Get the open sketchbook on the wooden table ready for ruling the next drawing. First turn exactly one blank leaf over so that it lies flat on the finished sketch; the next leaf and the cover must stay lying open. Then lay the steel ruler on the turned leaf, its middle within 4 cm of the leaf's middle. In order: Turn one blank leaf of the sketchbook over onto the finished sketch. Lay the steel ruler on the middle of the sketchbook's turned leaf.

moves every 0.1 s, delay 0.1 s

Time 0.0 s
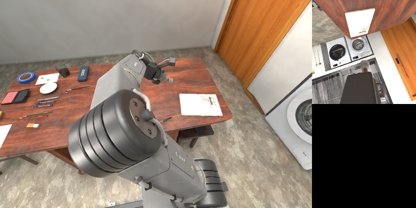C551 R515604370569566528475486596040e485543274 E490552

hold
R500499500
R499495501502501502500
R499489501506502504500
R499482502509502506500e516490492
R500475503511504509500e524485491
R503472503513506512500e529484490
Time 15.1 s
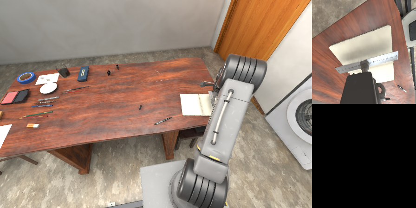C551 R587663390500600500489500401000e557560327 E490552

hold
R520503500
R540508500
R548511500
R547510500
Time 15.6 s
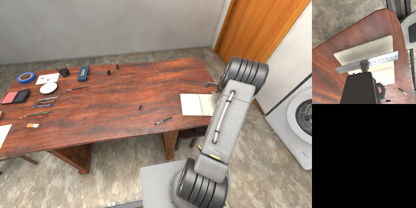C551 R598665390500600500489500401000e564566329 E490552

R547509500
R543510500
R526511500
R509512500
R500509500
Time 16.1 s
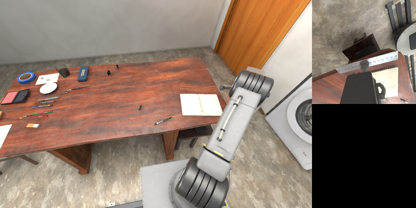C551 R618671390500600500489500401000e574577330 E490552

R500505500
hold
R500500500
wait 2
R499500500500500500530
hold
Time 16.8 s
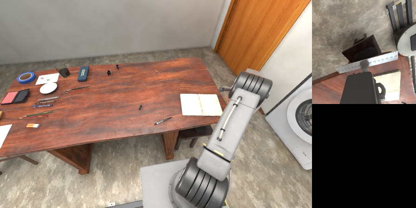C551 R618673390500600500489500401000e574578330 E490552

R500500500
hold
hold
hold
R500499500
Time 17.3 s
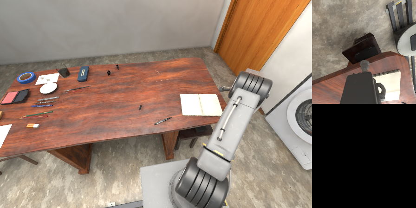C551 R618673390500600500489500401040e574578330 E490552

R500496500
R500490500501500499500
R499481499504500497500
R498474498508500495500
R498470497512500492500
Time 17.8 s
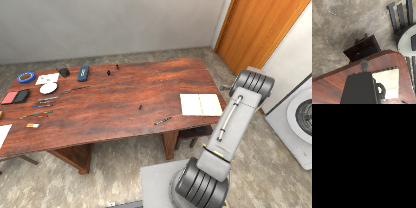C551 R618667390503600505489505401040e571570327 E490552

R496469495514500489500
R494468492515500489500
R492470489515500489500
R491473486515501489500
R488475484515500489500
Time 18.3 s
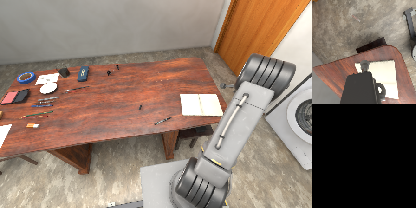C551 R615650386523592532493534406040e561549313 E490552

R487478482514500490500
R490485486511500492500
R495494494
hold
hold
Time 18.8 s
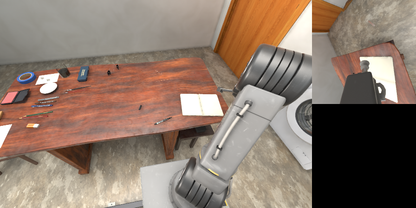C551 R610642379535581548499551414040e555541304 E490552

hold
E506499
E525497
E554494
E586490
E614486
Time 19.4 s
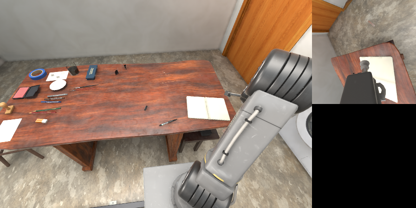C550 R629642362541581542487551415040e565542296 E498551

E636484
E649482
E652482
E645483
E630485
